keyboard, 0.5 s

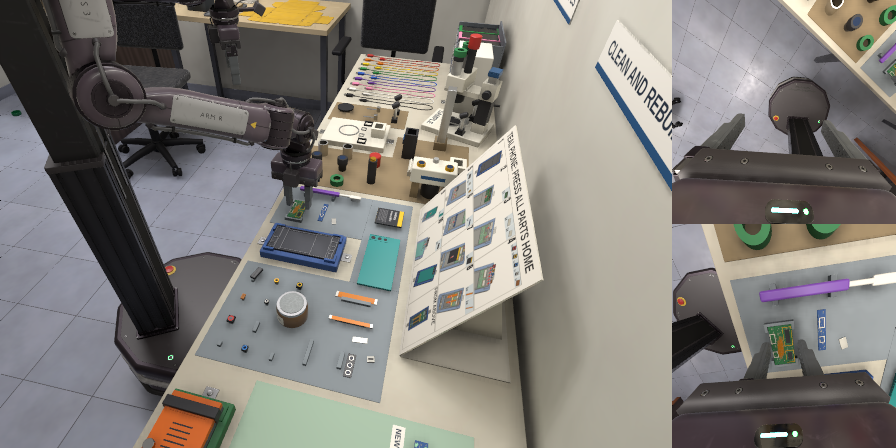R -78 621 756, 0 100 0, 96 0 -29, 38. L -265 416 1051, 0 100 0, 31 0 -95, 110. Base. Camera 652, 1 68 74, 100 -2 0

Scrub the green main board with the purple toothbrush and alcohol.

R> d37 r12 w21 e36 x6
